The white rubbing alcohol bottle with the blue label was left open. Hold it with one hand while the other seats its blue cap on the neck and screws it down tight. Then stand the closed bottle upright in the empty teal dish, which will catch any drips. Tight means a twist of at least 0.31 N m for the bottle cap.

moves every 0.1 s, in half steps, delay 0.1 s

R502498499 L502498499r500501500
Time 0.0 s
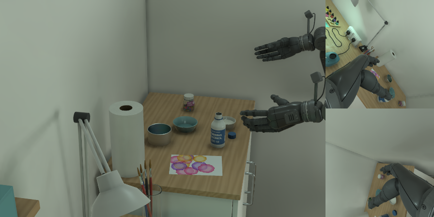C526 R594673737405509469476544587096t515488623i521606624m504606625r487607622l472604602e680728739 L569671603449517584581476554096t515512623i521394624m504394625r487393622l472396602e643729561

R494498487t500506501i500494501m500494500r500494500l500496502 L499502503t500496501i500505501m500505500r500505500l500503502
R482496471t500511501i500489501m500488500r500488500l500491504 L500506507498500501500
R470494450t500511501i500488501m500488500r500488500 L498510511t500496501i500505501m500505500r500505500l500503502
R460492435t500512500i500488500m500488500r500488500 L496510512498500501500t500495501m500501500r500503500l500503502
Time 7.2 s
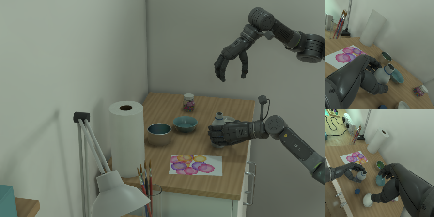C526 R560683690500600499405500469064t515508625i521586626m504586625r488587622l472589609e639673735 L547725673452534581586500551051t515491625i521425626m504426625r488426622l473423609e639731588

Lt500501500i500505500m499500500r500505500l500505500
Li500505500m500499500r500505500l500505500
Lt500493499i500503499m500503499l500505500
Lt501478497i500508498m500507498r500502500
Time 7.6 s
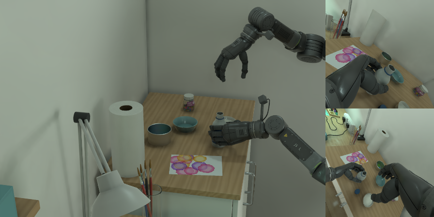C526 R560683690500600499405500469064t515508625i521586626m504586625r488587622l472589609e639673735 L547725673452534581586500551049t515492625i521429626m504426626r488430622l473429609e639731588

Lt502465493i500513496m500510497r500503499
R503500498 L502496499t502463492i500517495m500510497r500505499
R503516498 L508486497t501463491i499520495m501512497r500506498l500501500
R505534497 L517476496498500501500l500503500
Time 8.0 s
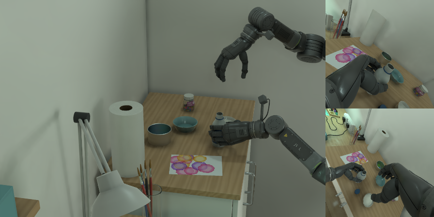C526 R560683689500600499405500469064t515508625i521586626m504586625r488587622l472589609e640674735 L547724673452534581586500551043t516487624i521430625m504428625r487431622l472432609e639731587

R505550497 L530470494498502501500t501465491m501513496
R508564497 L543470495498504501500i500520494
R508576497 L549480493496506501500e508506477
R508584497 L550492492e512508475
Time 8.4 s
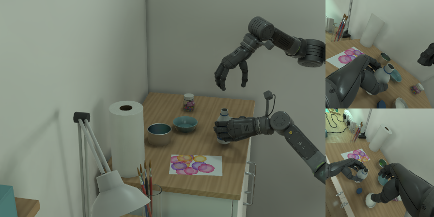C526 R561695689500600499405500469064t515508625i521586626m504586625r488587622l472589609e642682737 L554719672454535581587501549042t516487624i521430626m504429625r487431622l472435609e640732584

R505586497 L546506493497504499500
R505584497 L538514495498504501500
R503574498 L528518495498504501500
R502562499 L521518495498502501500
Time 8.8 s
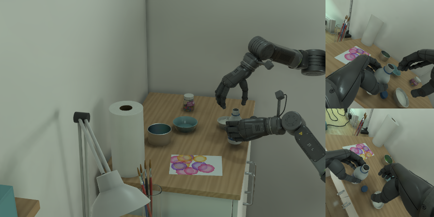C526 R562713688500600499405500469064t515508625i521586626m504586625r488587622l472589609e646692738 L562721670456537582588502547043t516487624i521430626m504429625r487431622l472435609e644735580

R502548499 L515518497
R502536499 L509514499
R502518499 L504506499t500465491r501505499
hold
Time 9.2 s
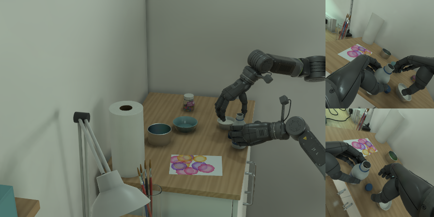C526 R561722688500600499405500469064t515508625i521586626m504586625r488587622l472589609e647696738 L565725670456537582589503546043t516487624i521430626m504429625r487431622l472435609e647736580

L502500499
hold
hold
R502516499t500502500i500496500m500495500r500495500l501497500
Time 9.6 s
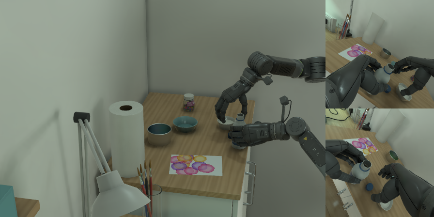C526 R562723688500600499405500469064t515508625i521586626m504586625r488587622l472589609e648696738 L565725670456537582589503546042t516487624i522430626m504429625r488431622l472435609e647736580

R502534499
R503546498t500503500i500496500m500495500r500495500l500497499
R503546498i500495500m500495500r500495500l500497499
R501542497t500502500m500495500r500495500l500496500
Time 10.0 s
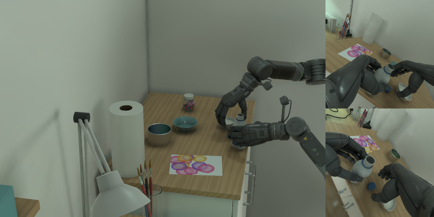C526 R562730688500600499405500469058t515509625i521582626m504582625r488583622l473585609e649699737 L565725670456537582589503546042t516487624i522430626m504429625r488431622l472435609e647736580

R502536499t500503500i500495500m500495500r500495500l500494500
R502526499i500495500m500495500r500495500l500494500
R502520499t500504500i500494500m500495500r500495500l500495500e504502502
R502510499t500504500i500494500m500495500r500495500l500495500
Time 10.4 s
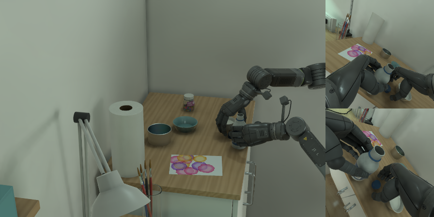C526 R562738688500600499405500469049t515512625i521576626m504575625r488576622l473578609e650703736 L565725670456537582589503546042t516487624i522430626m504429625r488431622l472435609e647736580

Rt500505500i500494500m500495500r500495500l500495500
Rt500505500i500494500m500495500r500495500l500495500
Rt500506500i500494500m500495500r500495500l500495500 Lt499465491r501506498
Rt499506500i500494500m500495500r500495500l500495500
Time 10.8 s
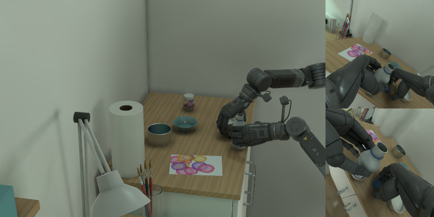C526 R562739688500600499405500469035t516518625i521568626m504568625r488569622l473572609e651702737 L565725670456537582589503546042t516487624i522430626m504429625r488431622l472435609e647736580

Rt499506500i500494500m500495500r500495500l500495500
Rt500507500i500494500m500495500r500495500l500495500
Rt500502500i500498500m500495500r500495500l500495500
Rt500504499i500497499m500499500r500494500l500495500
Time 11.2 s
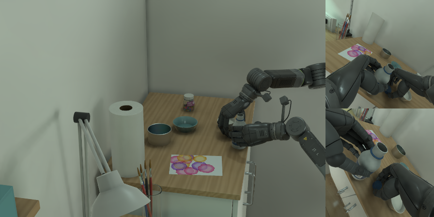C526 R562739688500600499405500469025t515523625i521563626m504563626r488564622l472566609e651702737 L565725670456537582589503546043t516487624i522430626m505429625r488431622l472435609e647736580

Rt501517496i500491497m500497498r500494500l500493500
Rt503530491i499485495m500494497
R502494499t504537485i499480492m500491495
R502480499501494502500t504535486m501490496
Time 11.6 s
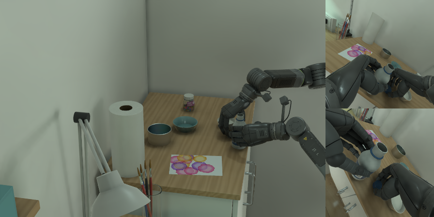C526 R562739688500600499405500469022t515526625i521562626m504563625r488557622l472559609e651702737 L565725670456537582589503546043t516487624i522430626m505429625r488431622l472435609e647736580

R502460499501486502500i498477491m501488495r500498500l500499500
R500446500500474500500t504532487
R500440500500466500500
R502438499500462500500
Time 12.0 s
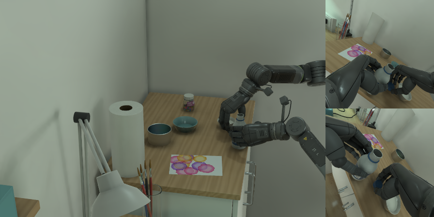C526 R562731688500600500410500457021t515528624i519564626m503563625r488555622l472557609e649698738 L565725670456537582589503546043t516487624i522430626m505429625r488431622l472435609e647736580

R502436499500462500500
R502436499500462500500
R502438499500460500500
R502438499500460500500
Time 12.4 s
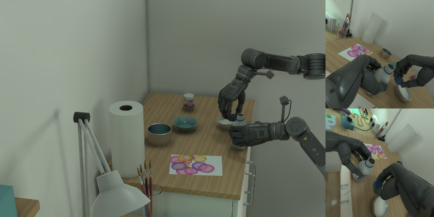C526 R562718688500600500426500433021t516528624i519564626m503563625r488555622l472557609e645690737 L565725670456537582589503546043t516487624i522430626m505429625r488431622l472435609e647736580

R502438499500462500500t501533487
R503438493502462499500
R504444488502462499500
R510460469500462500500
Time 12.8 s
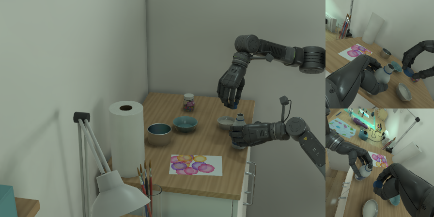C526 R562706687500600500448500415021t515528624i519564626m503563625r488555622l472557609e640681733 L565725670456537582589503546043t516487624i522430626m505429625r488431622l472435609e647736580

R514484454500462500500
R517496444500462500500
R516502443500464500500
R513504452500470500500
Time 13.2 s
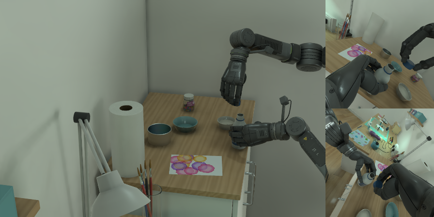C526 R564702679500600500470500405021t515528624i519563626m503563625r488555622l472557609e636679727 L565725670456537582589503546043t516487624i522430626m505429625r488431622l472435609e647736580

R511504463500476500500
R508500480500486500500 L503500501
R504498492500494500500t501532487i501475490
R503498498
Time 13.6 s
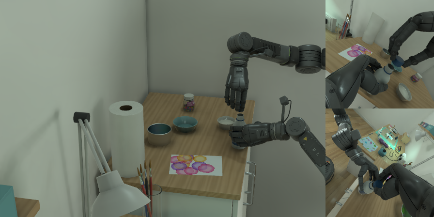C526 R566703671500600500487500401021t515528624i519563626m503563625r488555622l472557609e634679721 L565725670456537582589503546043t516487624i522430626m505429625r488431622l472435609e647736580

hold
hold
hold
R503504498t502530489i501479492m501489495
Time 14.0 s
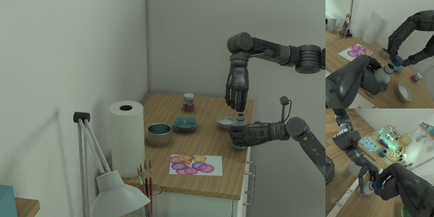C526 R566703671500600500488500401021t513527624i519563626m503563625r488555622l472557609e634679721 L565725670456537582589503546043t516487624i522430626m505429625r488431622l472435609e647736580

R505510494t502527491i501480493m501490496
R507512495t502526491i501482493
R503510498t502524492
R502508499t503524493i500483494m501490496
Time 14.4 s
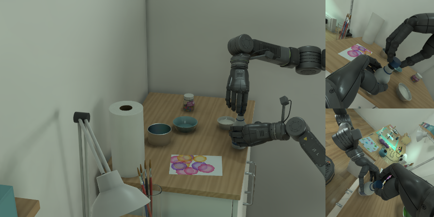C526 R567706670500600500488500401021t512527624i521562626m503563625r488555622l472557609e634681721 L565725670456537582589503546043t516487624i522430626m505429625r488431622l472435609e647736580

R502506499t504523493
R503504501i499485495
R503504501i498486495
R501504502
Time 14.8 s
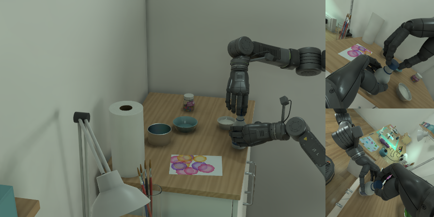C526 R567707670500600500488500401021t511526624i523561626m504563625r488555622l472557609e634681721 L565725670456537582589503546043t516487624i522430626m505429625r488431622l472435609e647736580

R500508500t505523494m500491497
R502512499
R502512499
R503508501t504523493
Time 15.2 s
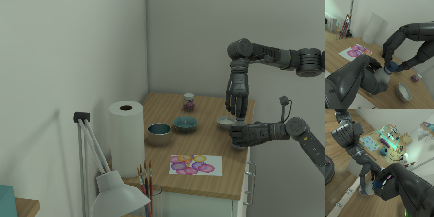C526 R567709670500600500488500401021t513526625i522561626m503562625r488555622l472557609e635682721 L565725670456537582589503546043t516487624i522430626m505429625r488431622l472435609e647736580

hold
hold
hold
R500504500502544499500e517518535
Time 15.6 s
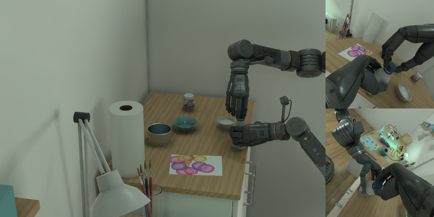C526 R567710670500600500488500401021t513526625i522561626m503562625r488555622l472557609e635683721 L565725670456537582589503546042t516487624i522430626m505429625r488431622l472435609e647736580

R500504500502586499500
R503504501500606500500e534546549
R500504500500608500500
R499504498500612500500e515530507
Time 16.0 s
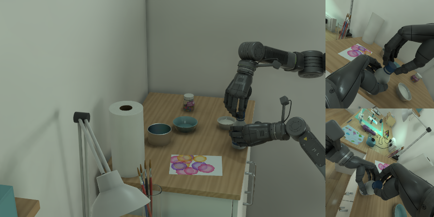C526 R566710670500600500436500424021t513526625i522561626m503562625r488555622l472557609e640690730 L565725670456537582589503546042t516487624i522430626m505429625r488431622l472435609e647736580

R499504498500616500500
R500504500500616500500t505523493
R498504501500616500500e477490455
R500504500500614500500e470476443
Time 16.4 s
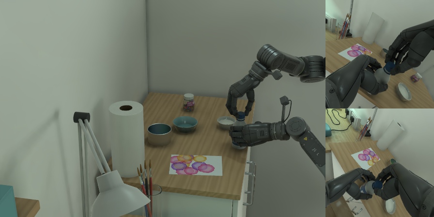C526 R566710670500600500401500485021t513526625i522561626m503562625r488555622l472557609e640692727 L565725670456537582589503546042t516487624i522430626m505429625r488431622l472435609e647736580

R500504500502616499500e464450437
R500504500502614499500e462424434
R501504502502614499500e465414425
R502504503502614499500e473418412
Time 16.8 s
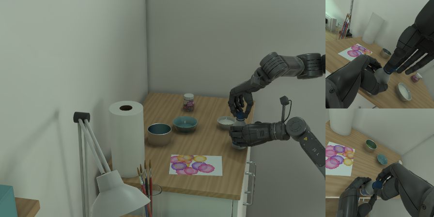C526 R565710671500600499422501562021t514526625i522561626m503562625r488555622l472557609e633682715 L565725670456537582589503546042t516487624i522430626m505429625r488431622l472435609e647736580

R502504503502614499500e483428398
R504502502500580500500e489450425
R503502501500536500500
R501502502500508500500
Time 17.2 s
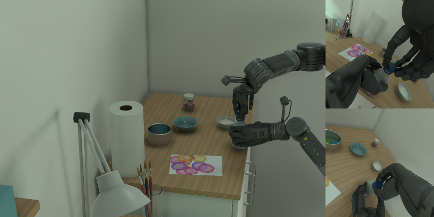C526 R565710671500600500483500598021t514526625i522561626m503562625r488555622l472557609e629667698 L565725670456537582589502546043t516487624i522430626m505429625r488431622l472435609e647736580

hold
hold
Rt503514497i499491497m501495498
R502500499t500502500i500498500m500499500
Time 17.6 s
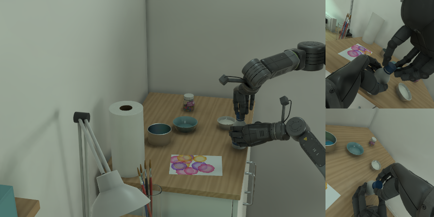C526 R565710671500600500486500599021t514526625i522561626m503562625r488555622l472557609e629667697 L565725670456537582589503546043t516487624i522430626m505429625r488431622l472435609e647736580

R503498501500492500500t500499500i500501500m500501500r500501500l500501500e500488510
R502498499500478500500t500499500i500501500m500502500r500502500l500502500e503480525
R503500501500448500500t500499500i500502500m500502500r500503500l500503500e505472560
R503500501499418498500t500498500i500502500m500503500r500503500l500503500
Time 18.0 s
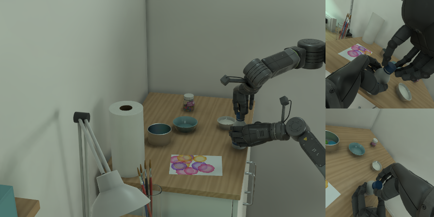C526 R565710671500600501475499597025t514524625i522564626m503564626r488556622l472558609e629663703 L565725670456537582589502546042t516487624i522430626m505429625r488431622l472435609e647736580

R505500504499402498500t500494499i500509499m500508499r500509500l499510500e518484604
R504496502498398501500t501493499i500510499m500509499r500513500l500515500
R504498502498398501500t501498500i499507500m501507500
R504500499500398500500r500510500l501508500
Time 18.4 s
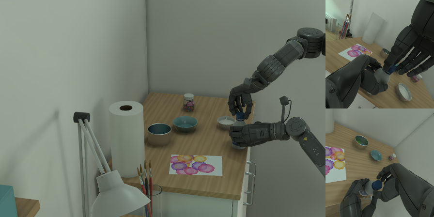C526 R565711671500600500424500564037t514519624i522571625m503571625r488564622l471568609e632661719 L565725670456537582589503546042t516487624i522430626m505429625r488431622l472435609e647736580

R503498501500398500500t500503500m501500500
R502498499497398499500r500503500
R501498502497402499500
R501498502498406501500
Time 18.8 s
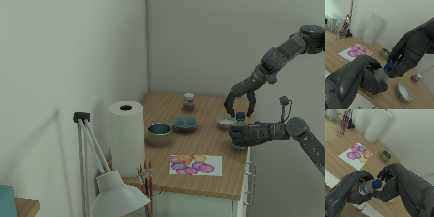C526 R566711671500600501400500495039t515520624i521574626m504573625r488574622l472575609e639664735 L565725670456537582589503546042t516487624i522430626m505429625r488431622l472435609e647736580

R500498500498410501500i500500499
R500500500500412500500
R500498500500414500500
R502500499500414500500
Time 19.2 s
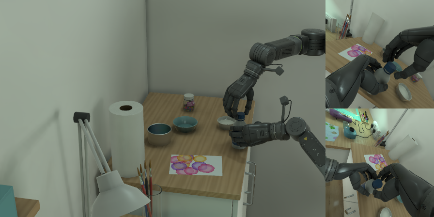C526 R566711671500600500424500434038t515520624i521573625m504573625r488574622l472576609e641669739 L565725670456537582589503546042t516487624i522430626m505429625r488431622l472435609e647736580

R502500499500410500500
R502500499500406500500
R503498498498408501500
R505498497498440501500
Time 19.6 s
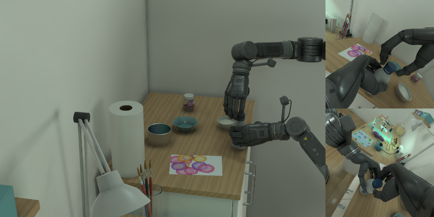C526 R566711671501600500479500402038t515520624i521573625m504573625r488574622l472576609e636673728 L565725670456537582589503546042t516487624i522430626m505429625r488431622l472435609e647736580

hold
hold
hold
R501498502
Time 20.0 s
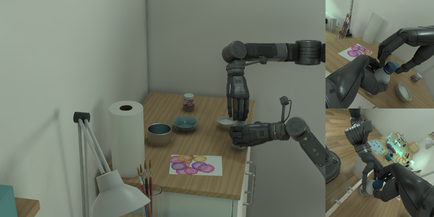C526 R566711671500600499505499400038t515520624i521573625m504573625r488574622l472576609e633672720 L565725670456537582589503546042t516487624i522430626m505429625r488431622l472435609e647736580

hold
R498500501
hold
hold
